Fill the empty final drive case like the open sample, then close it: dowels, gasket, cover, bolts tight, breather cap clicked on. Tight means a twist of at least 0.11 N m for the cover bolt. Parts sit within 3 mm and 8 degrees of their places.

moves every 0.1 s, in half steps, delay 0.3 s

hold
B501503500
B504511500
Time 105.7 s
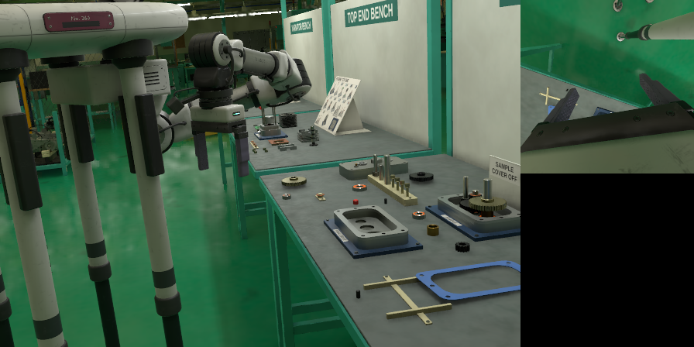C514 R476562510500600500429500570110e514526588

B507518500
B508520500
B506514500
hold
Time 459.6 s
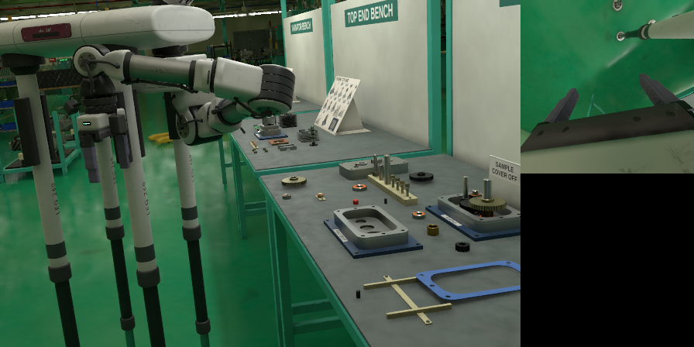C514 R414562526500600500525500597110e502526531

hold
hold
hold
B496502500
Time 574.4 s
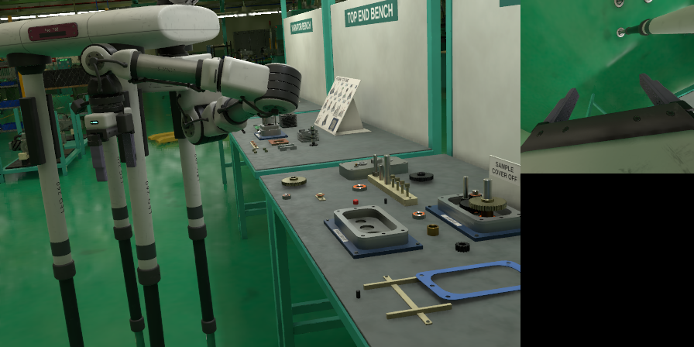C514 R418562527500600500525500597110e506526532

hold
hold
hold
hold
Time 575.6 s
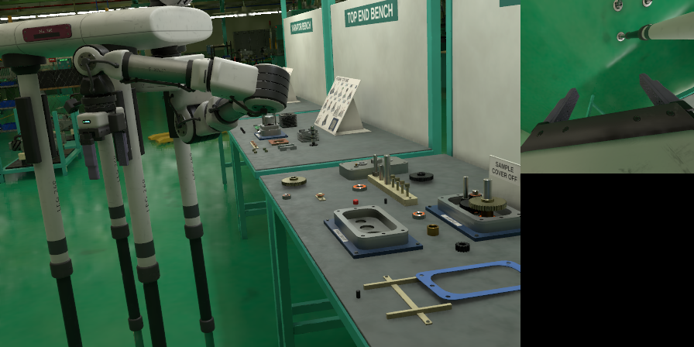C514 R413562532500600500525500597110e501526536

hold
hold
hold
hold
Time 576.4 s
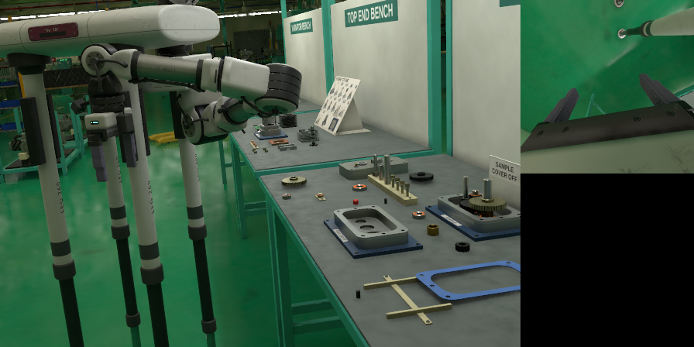C514 R419562527500600500525500597110e506526532

B497501500
B489506500
B480510500
B479511500
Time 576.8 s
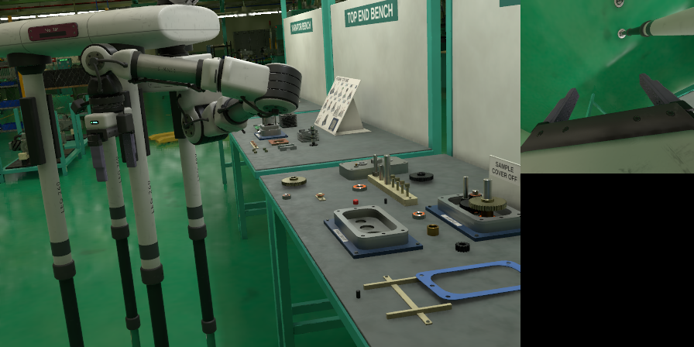C514 R419562527500600500525500597110e506526532

B487506500
hold
hold
hold
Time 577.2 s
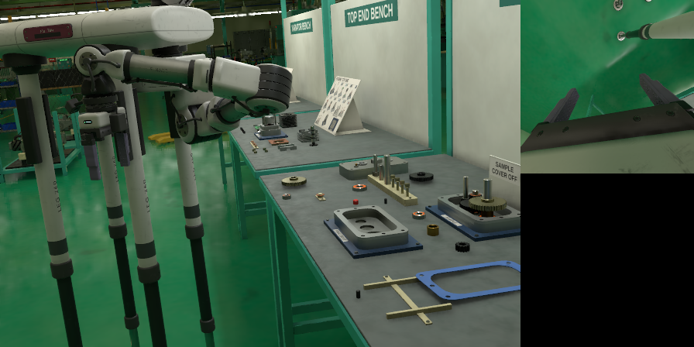C514 R412562533501600500525500597110e499526538

hold
hold
hold
hold
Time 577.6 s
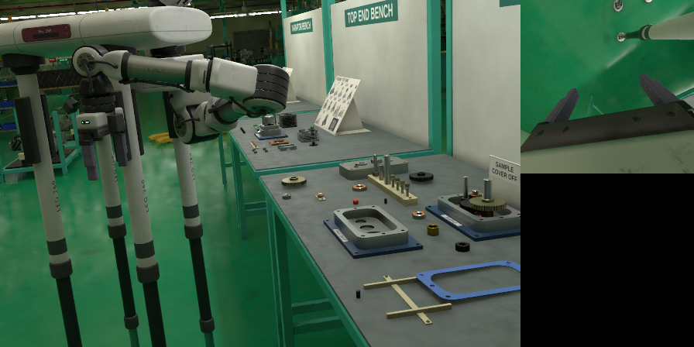C514 R412562532500600500525500597110e499526538

hold
B503499500
B512494500
B520490500
B522489500
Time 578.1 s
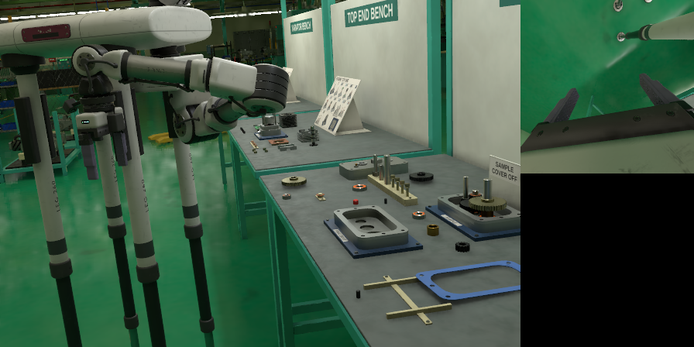C514 R412562532500600500525500597110e500526537

B514493500
hold
hold
hold
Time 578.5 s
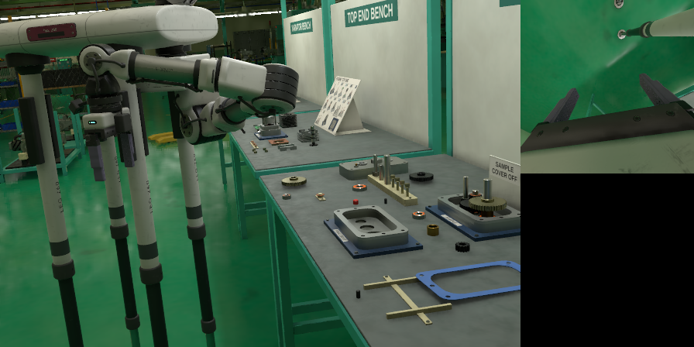C514 R418562527500600500525500597110e505526533

hold
hold
hold
hold
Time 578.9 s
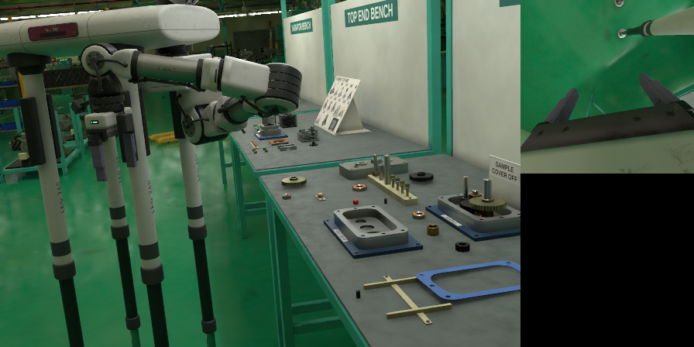C514 R419562526500600500525500597110e506526532

B495504500
B485510500
B479514500
B482512500
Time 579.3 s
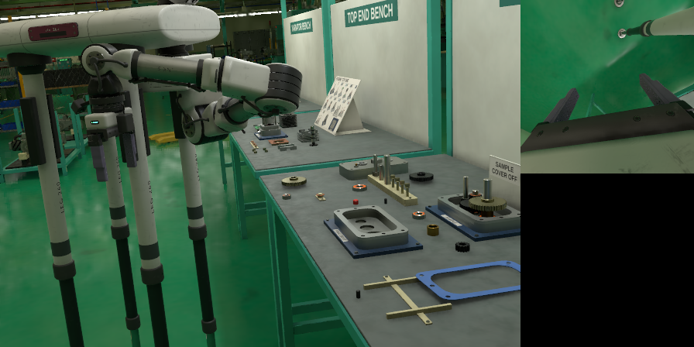C514 R419562526500600500525500597110e506526532

hold
hold
hold
hold
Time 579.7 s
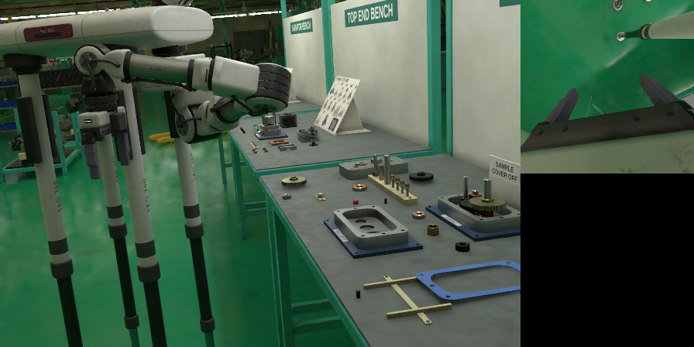C514 R412562534501600500525500597110e500526539

hold
hold
hold
B498496500
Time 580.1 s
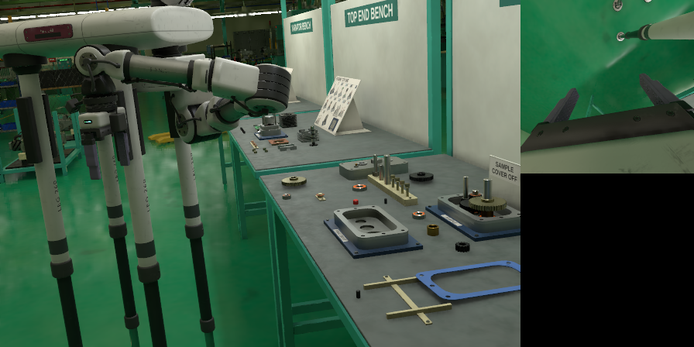C514 R413562533500600500525500597110e500526538

B495489500
B493482500
B492480500
B494486500
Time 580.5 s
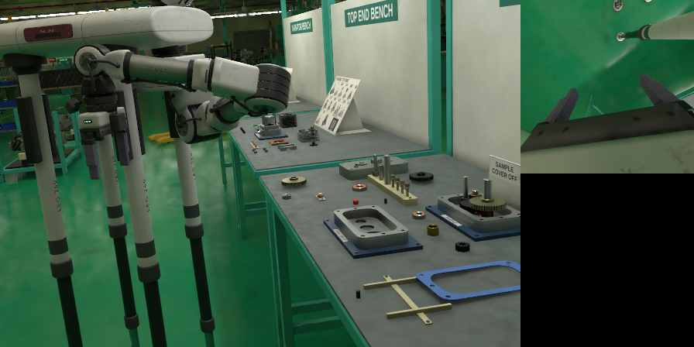C514 R413562532500600500525500597110e499526537

hold
hold
hold
hold
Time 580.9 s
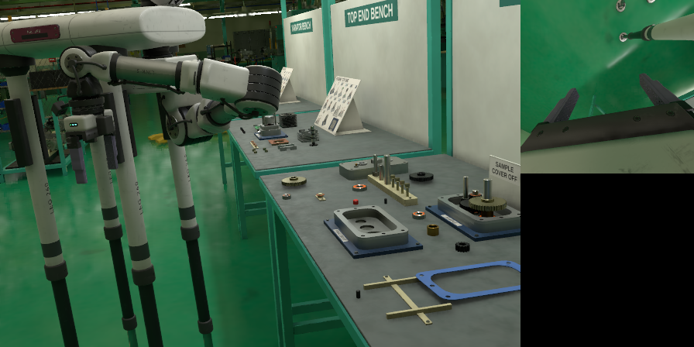C514 R408562526500600500525500597110e495526532

hold
hold
hold
hold
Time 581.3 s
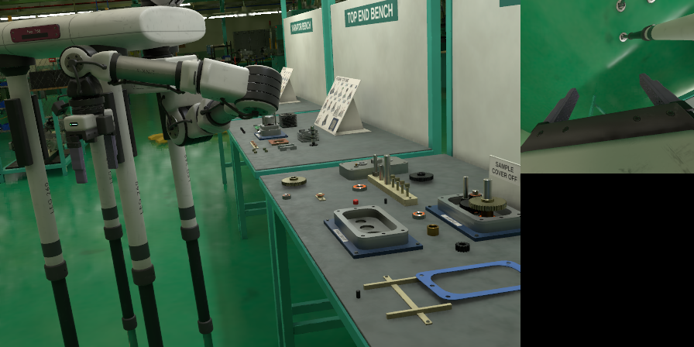C514 R408562526500600500525500597110e495526532

hold
B502505500
B506513500
B509520500
B508519500
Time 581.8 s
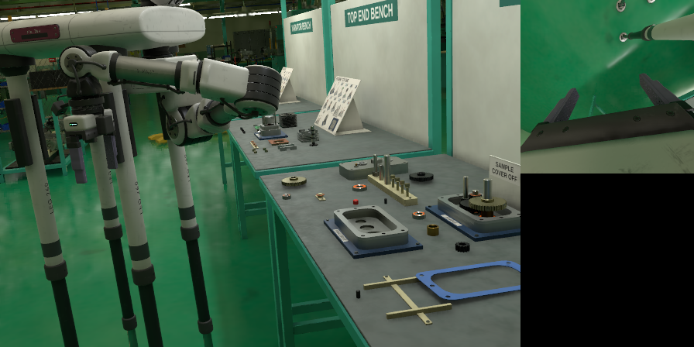C514 R408562526500600500525500597110e495526532

B505512500
hold
hold
hold
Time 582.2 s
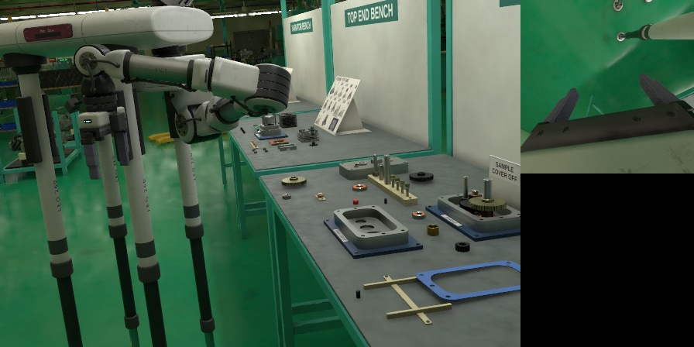C514 R414562533500600500525500597110e500526538

hold
hold
hold
B502499500
B509495500
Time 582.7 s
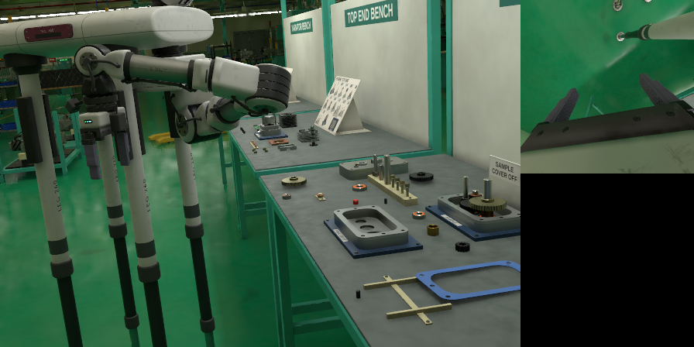C514 R413562533500600500525500597110e501526538

B518490500
B521488500
B514492500
hold
hold
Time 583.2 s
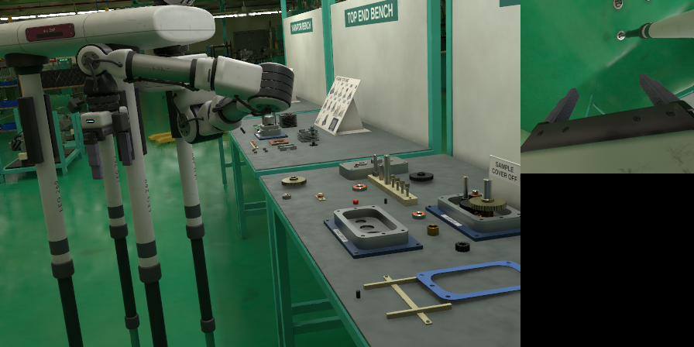C514 R417562529500600500525500597110e506526533

hold
hold
hold
hold
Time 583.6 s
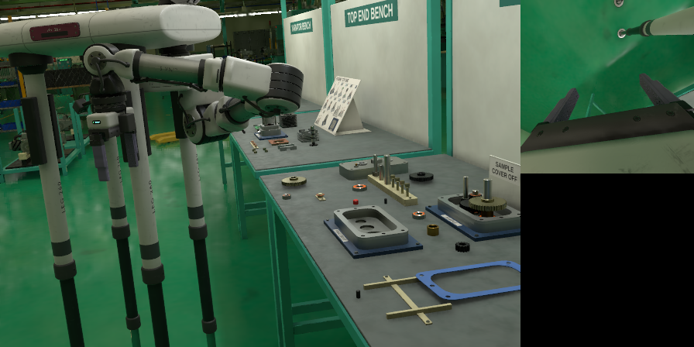C514 R419562527500600500525500597110e507526532

hold
hold
B498501500
B490505500
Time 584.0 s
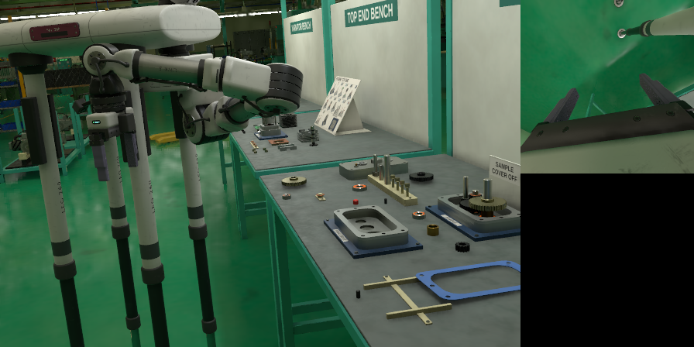C514 R419562527500600500525500597110e506526533

B480510500
B476512500
B482508500
hold
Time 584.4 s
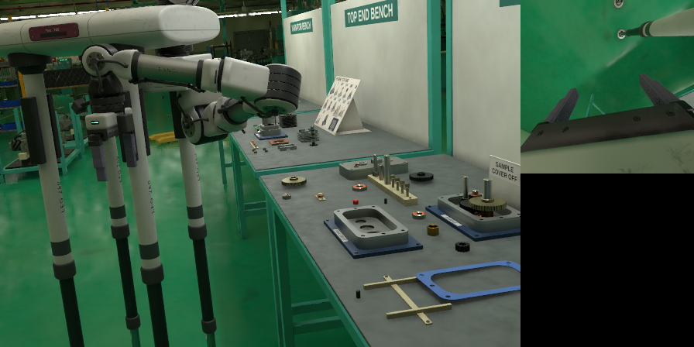C514 R416562530500600500525500597110e503526536

hold
hold
hold
hold
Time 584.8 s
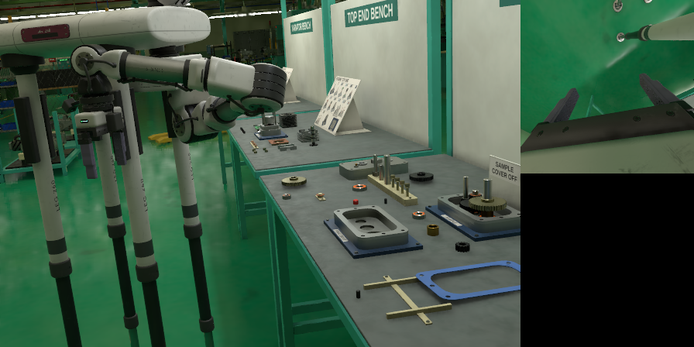C514 R411562533500600500525500597110e499526539

hold
hold
hold
B500499500
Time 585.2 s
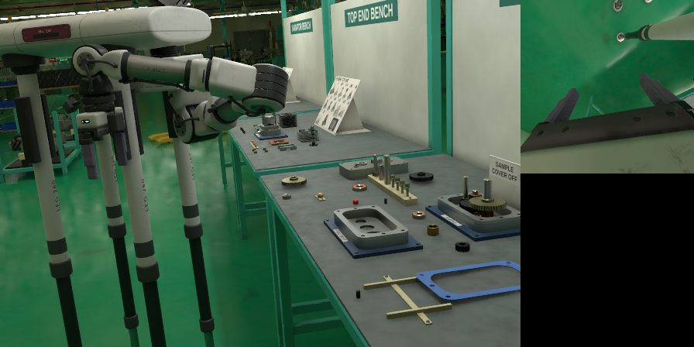C514 R412562533500600500525500597110e499526539

B504494500
B510487500
B514483500
B512484500
hold
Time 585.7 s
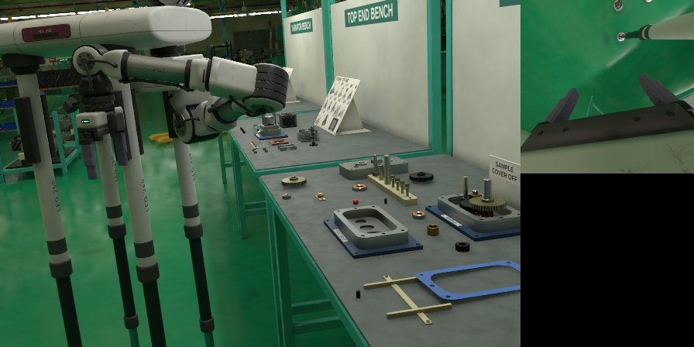C514 R413562531500600500525500597110e500526536

hold
hold
hold
hold
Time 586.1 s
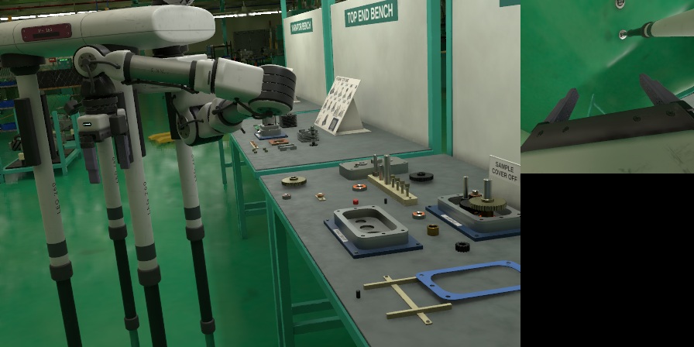C514 R415562525500600500525500597110e502526531

hold
hold
hold
hold
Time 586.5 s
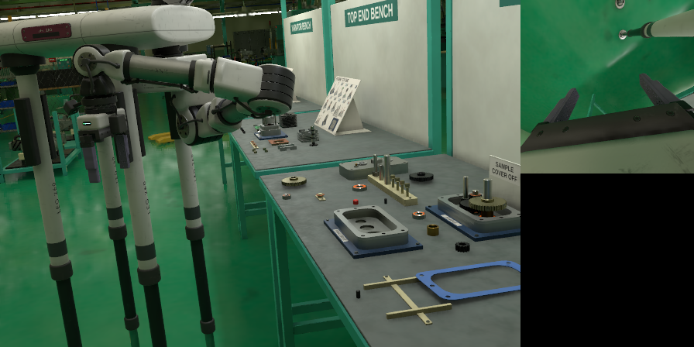C514 R415562525500600500525500597110e502526531

B496502500
B486506500
B477510500
B476510500
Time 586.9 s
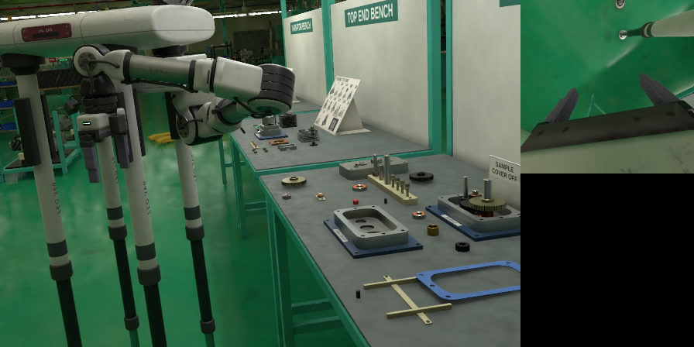C514 R415562526500600500525500597110e502526531

B485506500
hold
hold
hold
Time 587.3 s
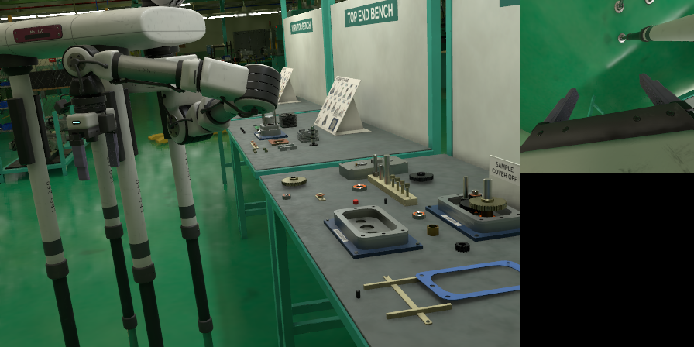C514 R406562532501600500525500597110e494526537

hold
hold
hold
hold
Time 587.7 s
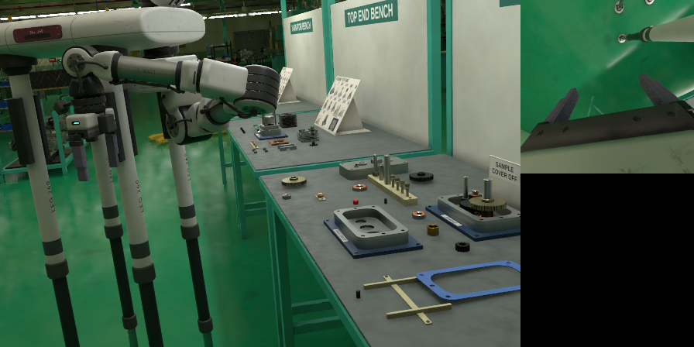C514 R407562532500600500525500597110e495526537

B506497500
B516493500
B523490500
B520492500
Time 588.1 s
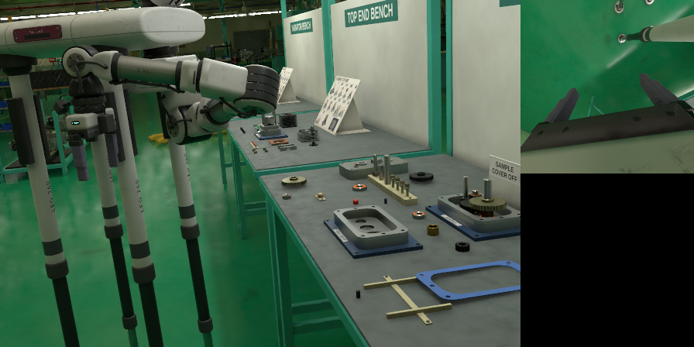C514 R408562531501600500525500597110e495526536

B510496500
hold
hold
hold
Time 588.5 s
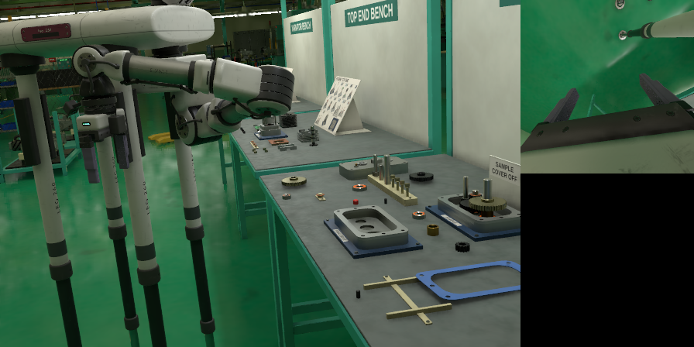C514 R415562525500600500525500597110e501526532

hold
hold
hold
B495502500
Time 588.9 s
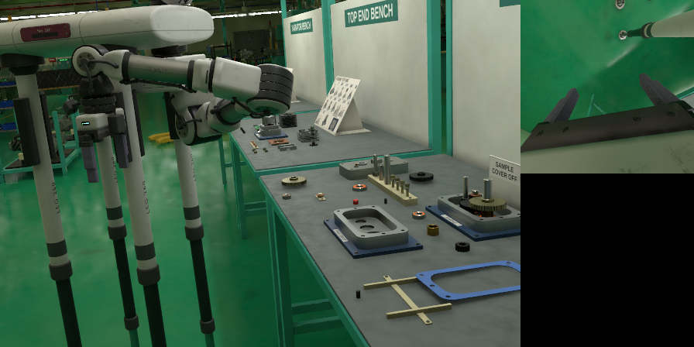C514 R414562526500600500525500597110e502526532

B485507500
B477511500
B478510500
B488505500
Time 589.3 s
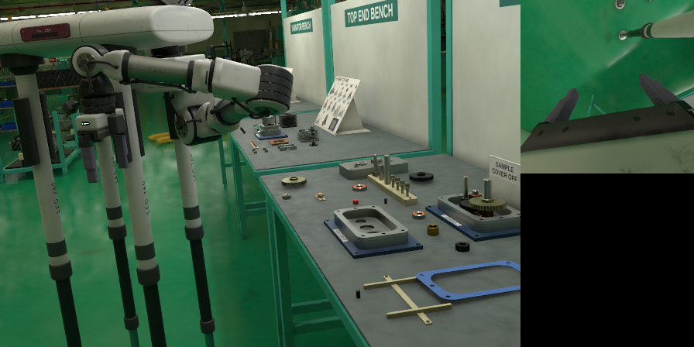C514 R413562527500600500525500597110e499526533

hold
hold
hold
hold
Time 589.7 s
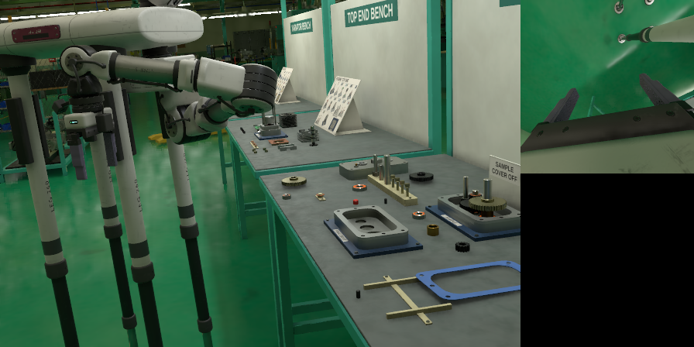C514 R406562532501600500525500597110e494526538

hold
hold
hold
hold
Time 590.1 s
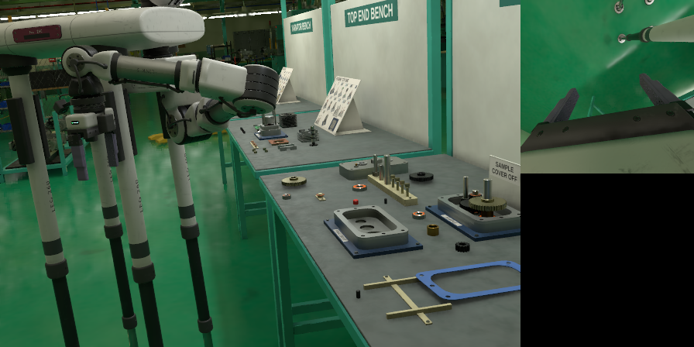C514 R407562532500600500525500597110e494526537

B504498500
B513495500
B521491500
B521491500
hold
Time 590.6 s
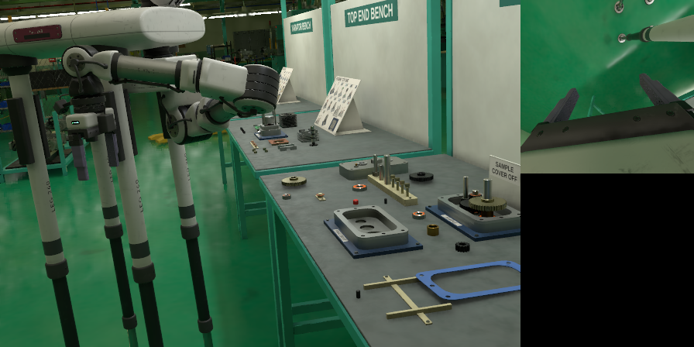C514 R409562531501600500525500597110e496526536

hold
hold
hold
hold
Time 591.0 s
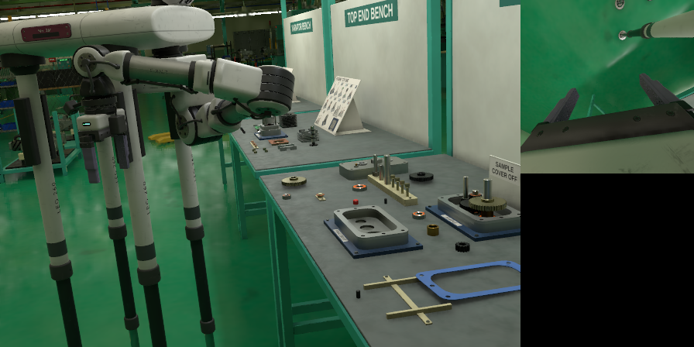C514 R414562526500600500525500597110e501526532

hold
hold
hold
hold
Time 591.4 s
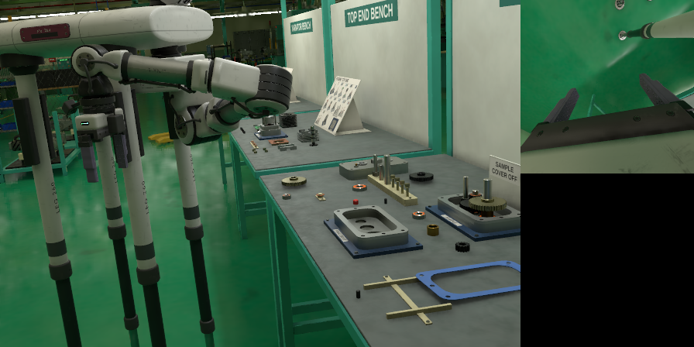C514 R414562527500600500525500597110e501526532

B497502500
B488507500
B480511500
B480511500
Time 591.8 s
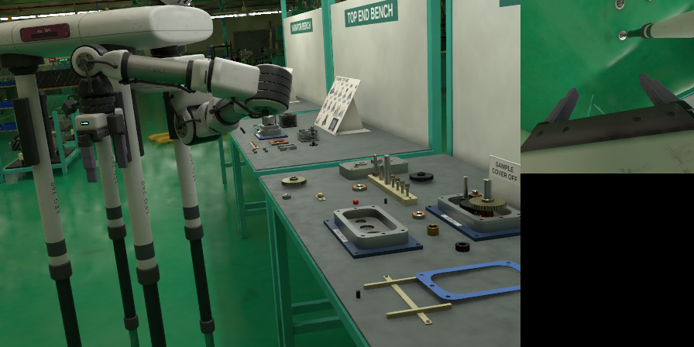C514 R414562527500600500525500597110e501526532

B489506500
hold
hold
hold
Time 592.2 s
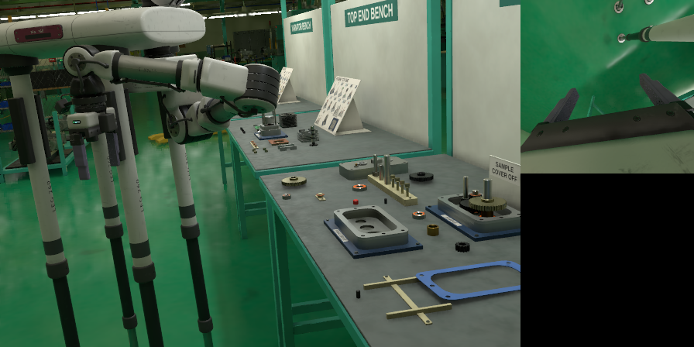C514 R407562533501600500525500597110e495526538

hold
hold
hold
hold
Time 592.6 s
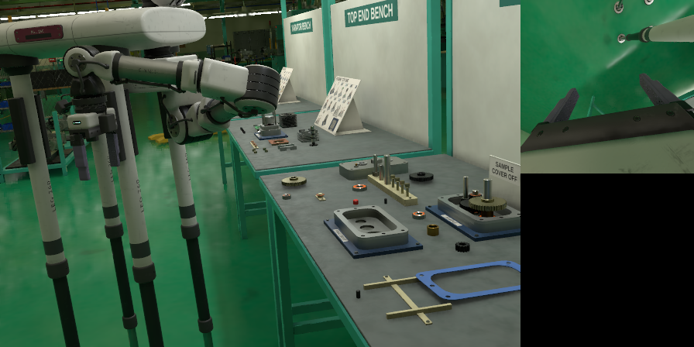C514 R408562533500600500525500597110e495526538

hold
B504498500
B513494500
B521490500
B522489500
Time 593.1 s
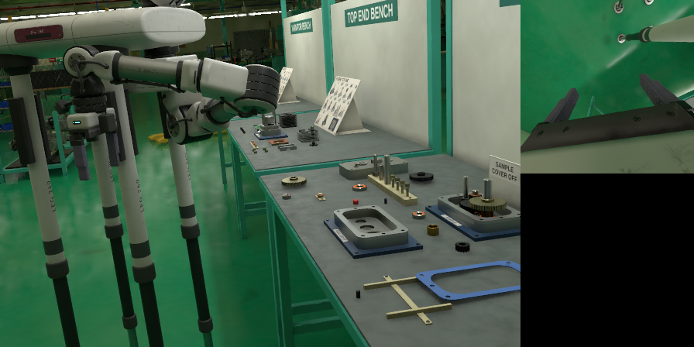C514 R408562533500600500525500597110e495526538

B513493500
hold
hold
hold
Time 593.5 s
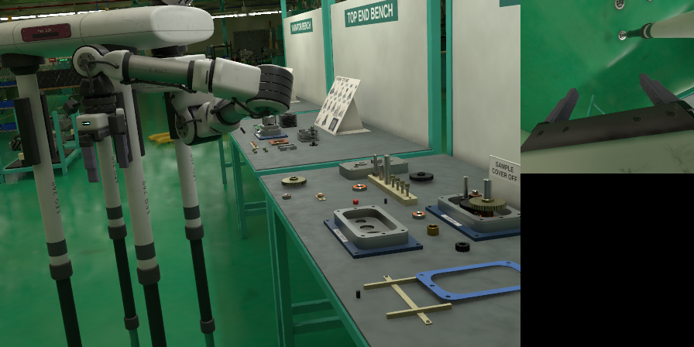C514 R415562526500600500525500597110e502526532

hold
hold
hold
hold
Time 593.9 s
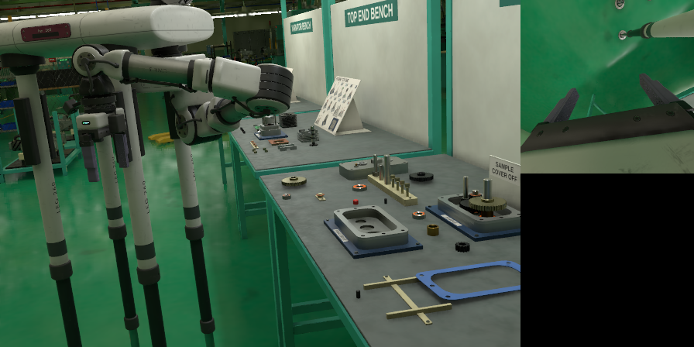C514 R414562527500600500525500597110e502526532

B493502500
B483505500
B477507500
B481506500
